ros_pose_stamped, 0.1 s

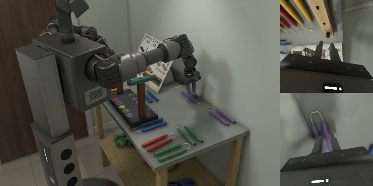R 676 -233 63, 12 -3 -99, -95 29 -12, 28. L 597 372 85, 35 -39 -85, 73 68 -1, 24. Base. Camera -570 -1146 904, 59 65 -48, 72 -69 -4
right_pose: {position: {x: 0.6757, y: -0.2331, z: 0.0634}, orientation: {x: -0.594, y: 0.802, z: -0.048, w: 0.037}}
right_gripper: {position: 0.0279}
left_pose: {position: {x: 0.5974, y: 0.3717, z: 0.0853}, orientation: {x: 0.385, y: 0.882, z: -0.113, w: 0.248}}
left_gripper: {position: 0.0236}
base: {forward: 0.0000, left: 0.0000, turn_left: 0.000}

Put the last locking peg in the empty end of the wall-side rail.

right_pose: {position: {x: 0.6757, y: -0.2333, z: 0.0633}, orientation: {x: -0.594, y: 0.802, z: -0.048, w: 0.037}}
left_pose: {position: {x: 0.5978, y: 0.3718, z: 0.0838}, orientation: {x: 0.385, y: 0.882, z: -0.113, w: 0.248}}
left_gripper: {position: 0.0186}
